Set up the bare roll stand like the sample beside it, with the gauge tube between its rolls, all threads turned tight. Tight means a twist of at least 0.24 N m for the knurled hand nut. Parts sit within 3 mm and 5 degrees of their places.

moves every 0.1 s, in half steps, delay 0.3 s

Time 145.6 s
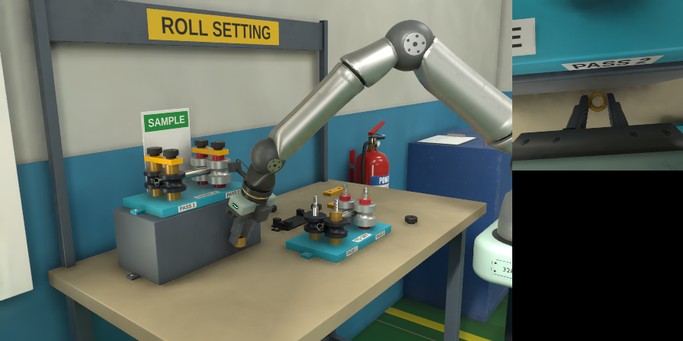C511 R488591508468590528567500574028e581481489

R590440530
R592446529
R593452531
R587462528
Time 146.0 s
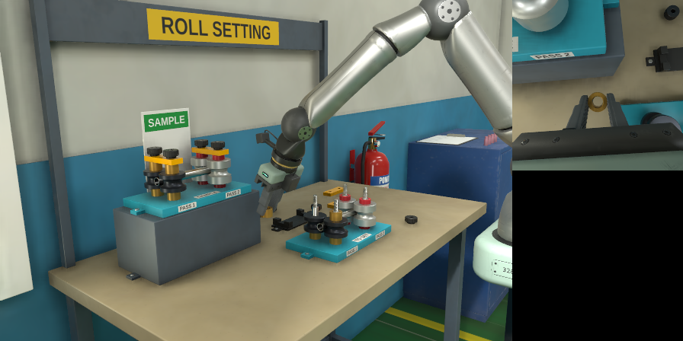C511 R506576515468590528567501575028e600467492

R574476524
R551498517
R530512509
R512512504
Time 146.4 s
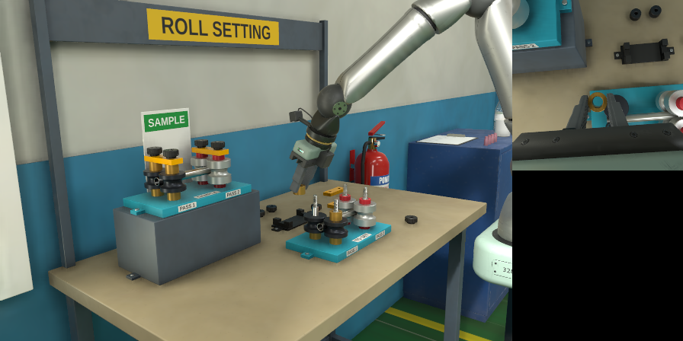C511 R526566521468590528567501575028e618460492

hold
hold
hold
R500510500
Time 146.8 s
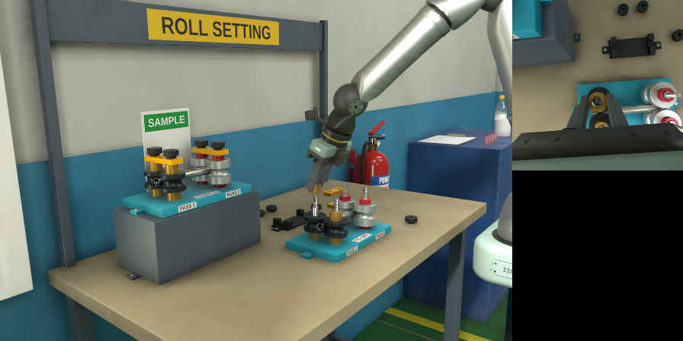C511 R532568523468590528567500574028e620459492

R500520500500502500500
R498528501
R498532501
R500530500
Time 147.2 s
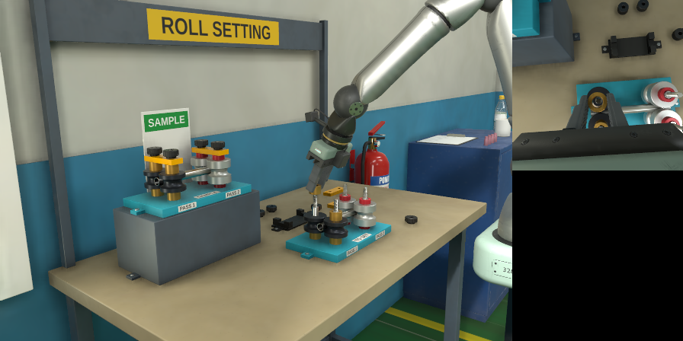C511 R532570523468591528567500574028e619460492

R502528499
R502528499
R500528500
R498524501
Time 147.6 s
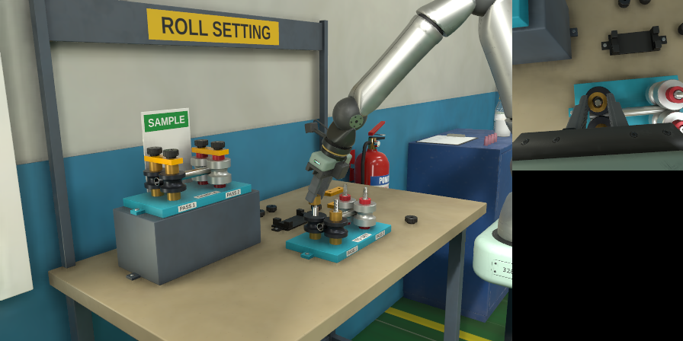C511 R532577523469591529567500574028e614461492

R500518500
R500510500
hold
hold
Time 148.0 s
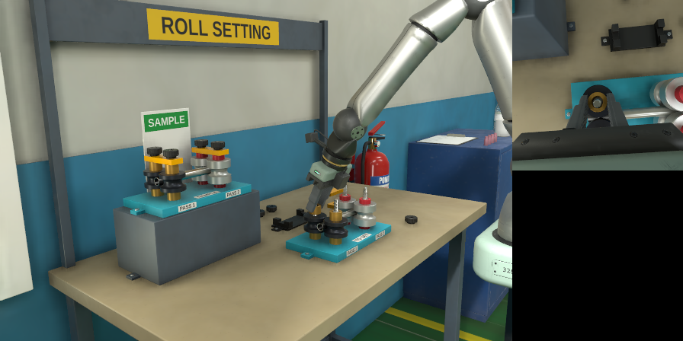C511 R532582523469591529567500574028e611462492

R500500500500500500510
hold
hold
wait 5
R500496500
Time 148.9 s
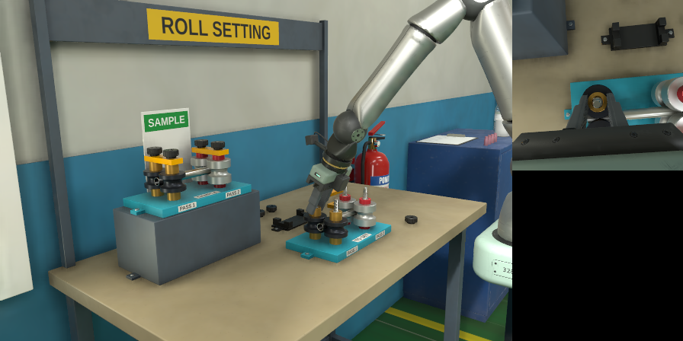C511 R532583523468590528567500574038e610463492

R500476500
R499452503500498500500
R504426514502492496500
R511412529502484492500
R524426556502472485500
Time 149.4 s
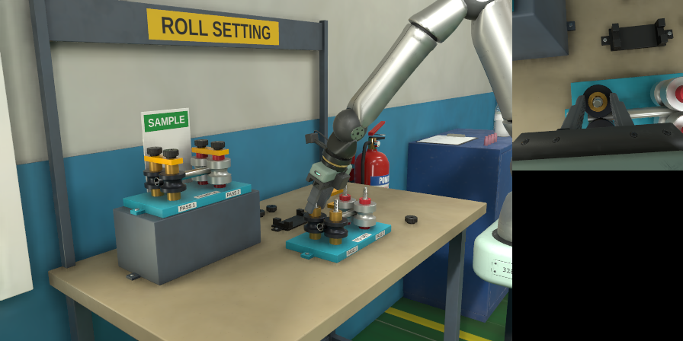C511 R532580523468591529567500574038e611462492

R531452582503460479500
R532482596504450476500
R537502600504446476500e493508549
R538518601504446476500
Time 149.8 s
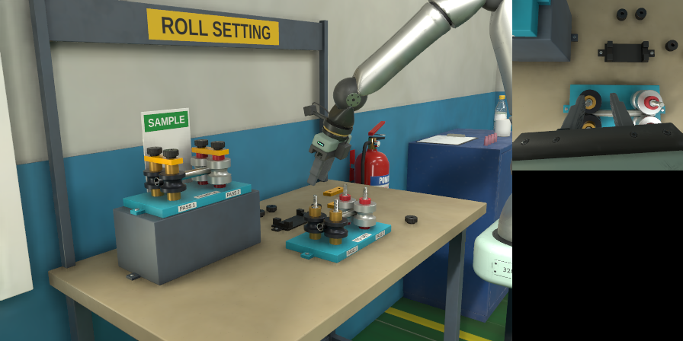C511 R535563533472593525554494584038e624458495

R538526601502444477500
R539532598500444478500
R538536597499444479505
R537540595497442481500
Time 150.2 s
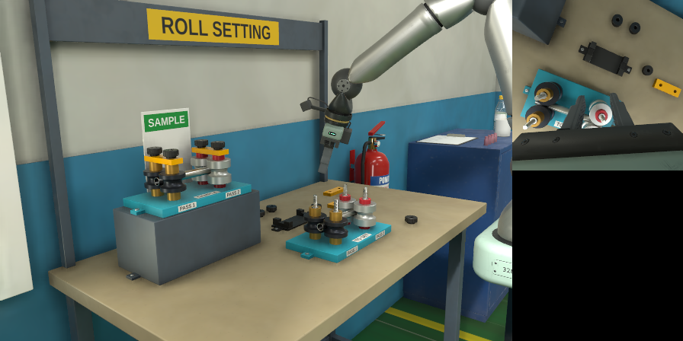C511 R543564555480596518515485598038e621461507

R537542595496442483500
R536544593496444483500e494546587
R535546592495444484500
R536552593494448487500
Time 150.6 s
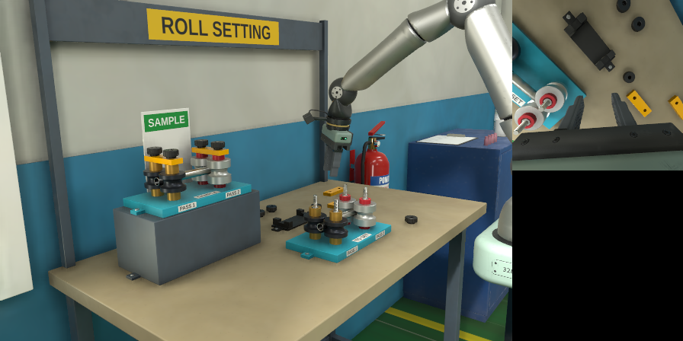C511 R550571574488599510475487596043e618466520

R535556592494456490500
R531556582496472493500
R524552568499486498500
R516542544500494500500
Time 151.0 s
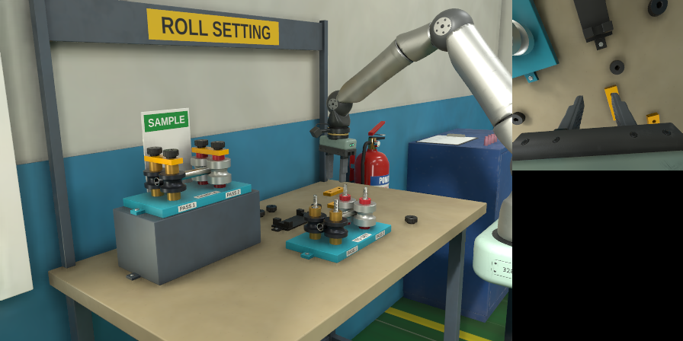C511 R559583597498600502434498575043e616481544

R509534525
R503520512
hold
hold
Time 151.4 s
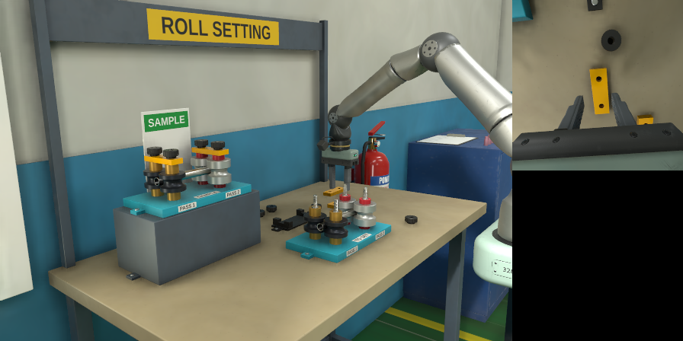C511 R563593610500600499426501567043e616490553

hold
R499514498
R499528498
R500534500500498500500
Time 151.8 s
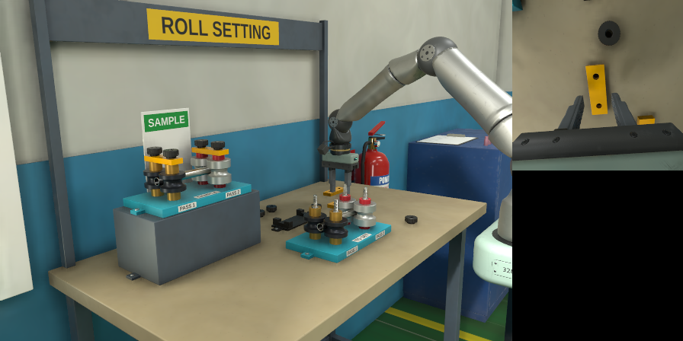C511 R563595611500600500426500568043e615491553

R500532500
R502526499
R500518500
R501508502
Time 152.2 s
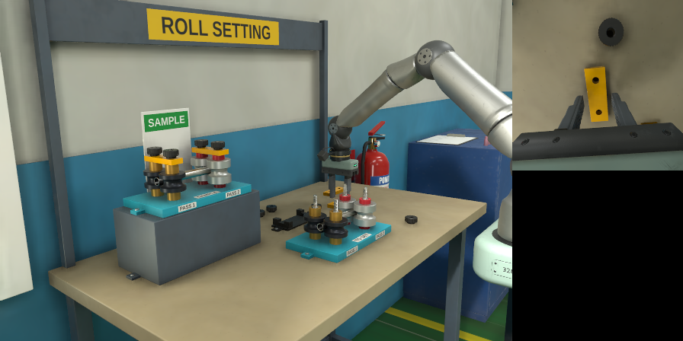C511 R563602611500600500426500567043e614494555

hold
R500500500500500500460
R500500500500500500460
R500500500500500500469
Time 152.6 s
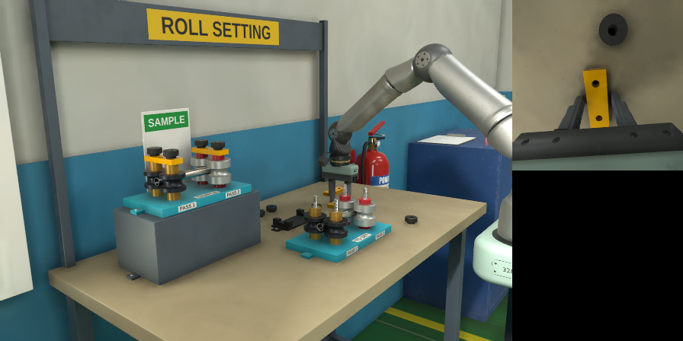C511 R563604611500600500426500567043e614495555

hold
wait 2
R499478491500504500500
R499454479500510500500
R498436456502528499500
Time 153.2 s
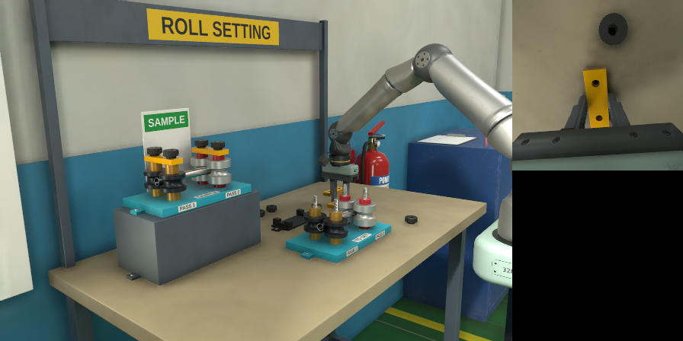C511 R563604611500600500426500567032e614495555

R496434434500548500500
R494438423500556500500
R496448427500560500500
R496456427500562500500
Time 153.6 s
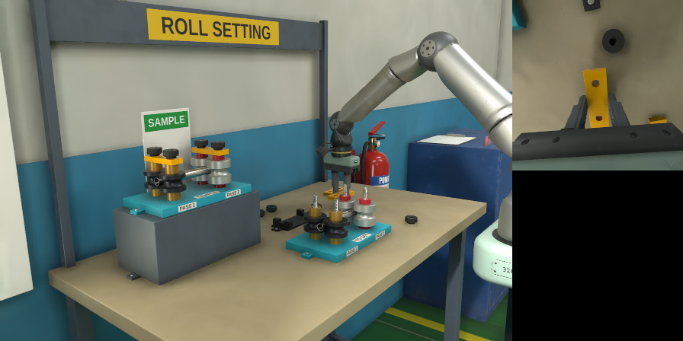C511 R563592602500600500442500581032e614484546

R497458424500562500500
R495458422500562500500e509460440
R495460422497564499500
R497462424498564501500
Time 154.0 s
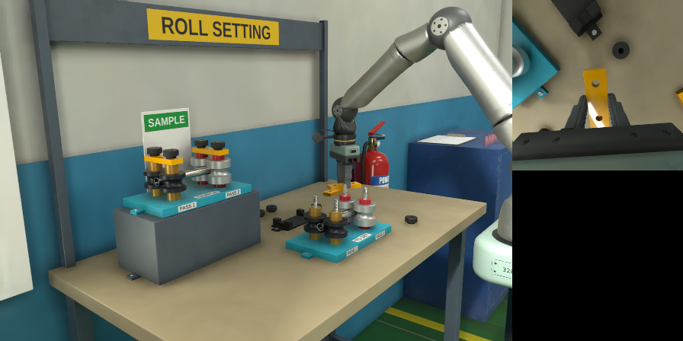C511 R563582585500600501485499599032e614473530

R495464422500562500500
R496466419500562500500
R495468418500560500500
R496470412500548500500
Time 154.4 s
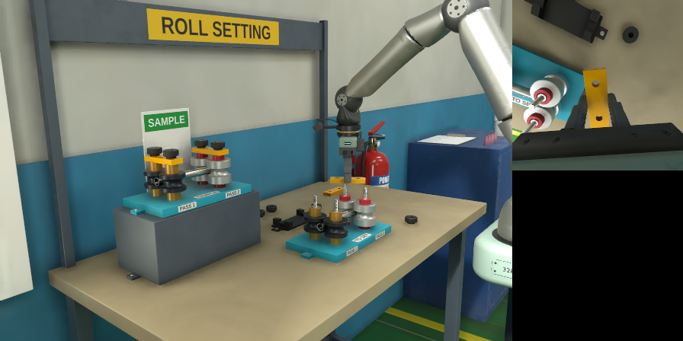C511 R562574568500600501533499594032e618465517

R496478412499534498500
R496496434497518499500
R496510460498506501500
R498510482
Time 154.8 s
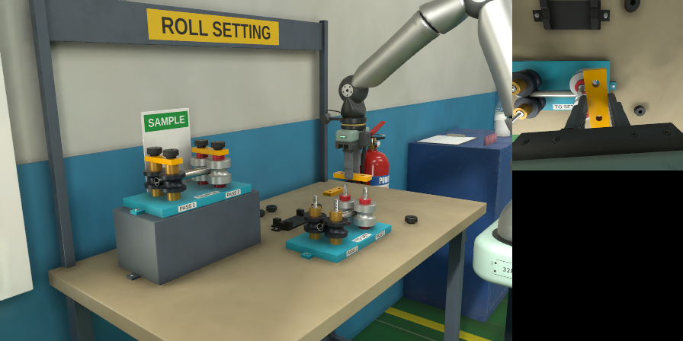C511 R561568549500600501565499576032e623460504

hold
hold
hold
R503508501
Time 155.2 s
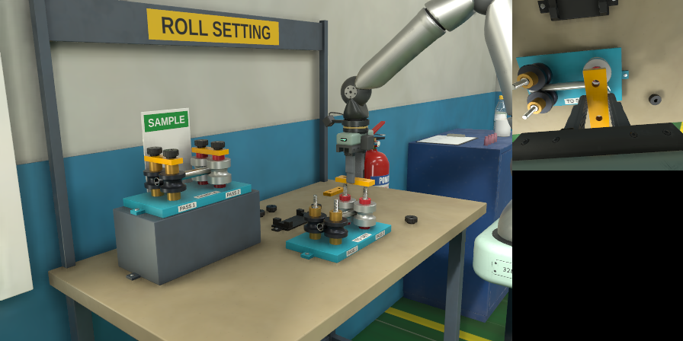C511 R561570543500600500567500574032e623459502

R503520501
R501528502
R500532500
R500528500
R500520500
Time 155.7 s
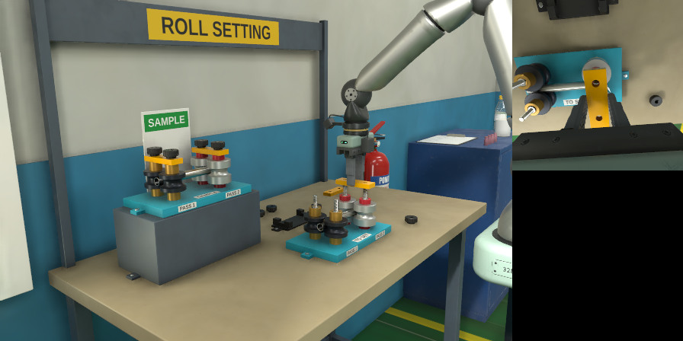C511 R561572543500600500567500574032e622460503

R500510500
hold
hold
hold
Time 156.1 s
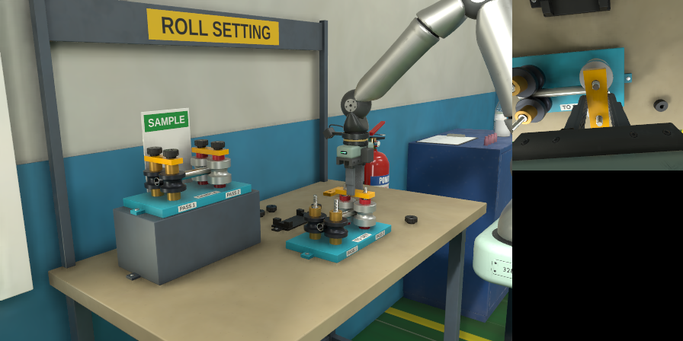C511 R561578543500600500567500574032e619461505

R500500500500500500510
R500500500500500500508
hold
hold
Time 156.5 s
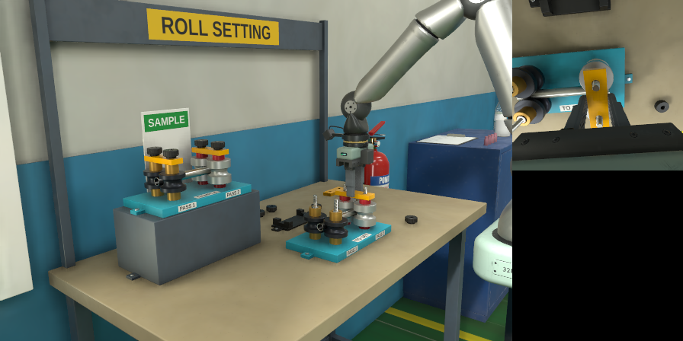C511 R561579544500600500567500574042e619461505

R500488500
R501466502500502500500
R502444518502510499500
R502428544502518499500
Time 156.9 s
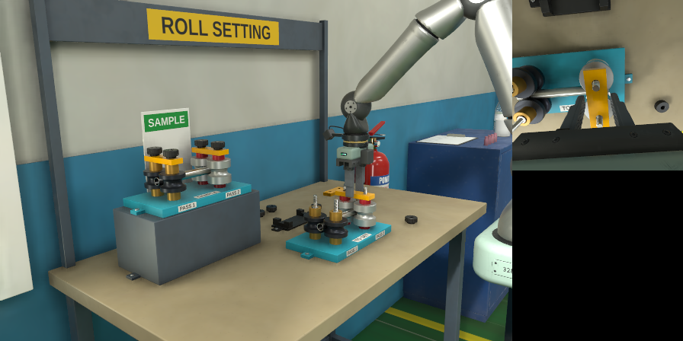C511 R561579544500600500567500574040e619461505

R504436573502530499500
R506458598503544498500
R507484614505552497500e474520548
R509504618507554496500
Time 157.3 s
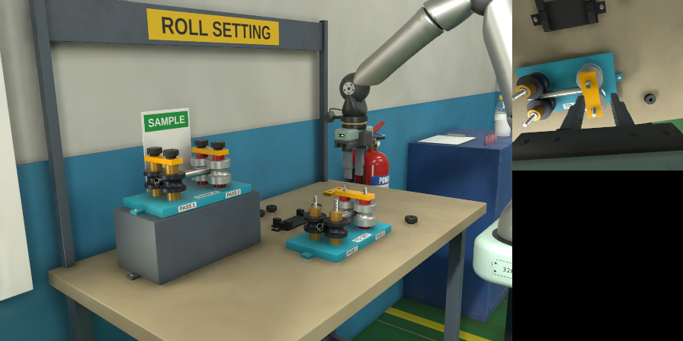C511 R561565550500600501574499567040e623460503

R509516618508556497500
R507524614506556498500
R508530616507556500503
R508534616509556499500
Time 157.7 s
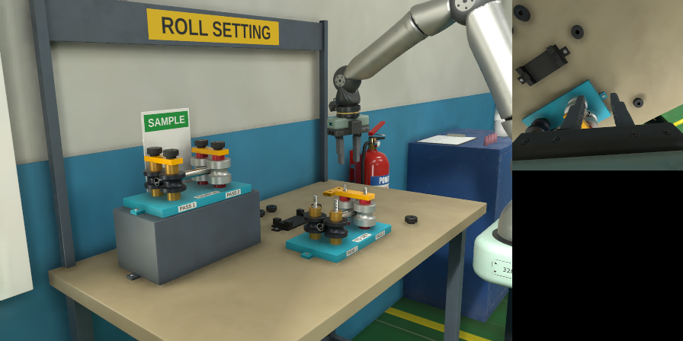C511 R563563578505600505596494527040e615466515

R505536613510556501500
R505540613510556501500
R507542612510554501500
R506546610513554501500e470576569
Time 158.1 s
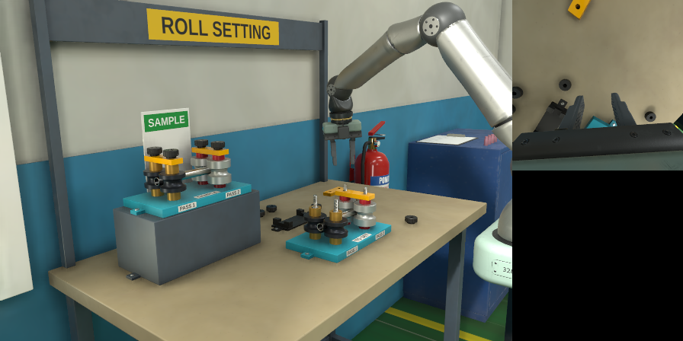C511 R564571604508599508598494484043e604477529

R507548607511550502500
R507552607509542504500
R504554599508530502500
R504552585506518501500
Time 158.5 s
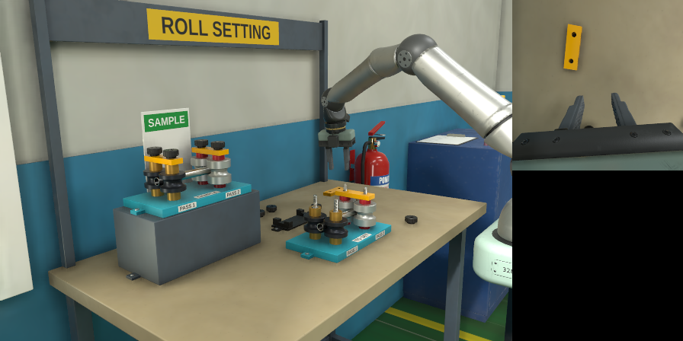C511 R565580628511599511584497445043e597495545

R503546564503508501500
R501540539
R500526519
R500510507
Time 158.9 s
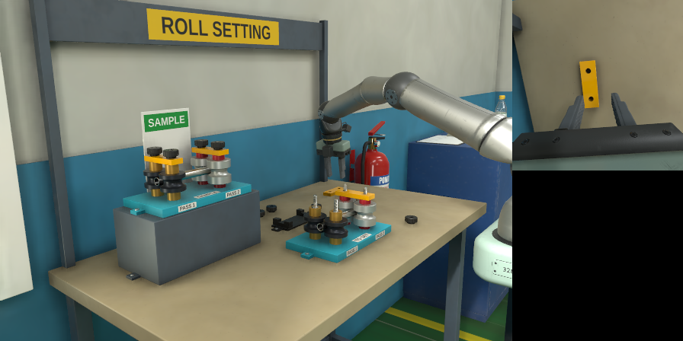C511 R566591647512598512573499432043e596517559

hold
hold
R497514499
R498528501
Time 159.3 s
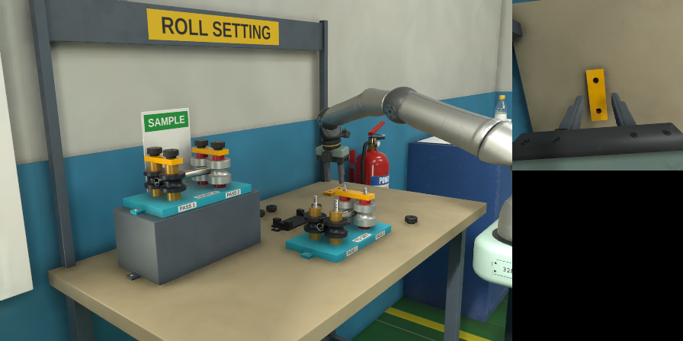C511 R566595650512598513574500432043e596522561

R498536501
R500534500
R500526500
R500518500
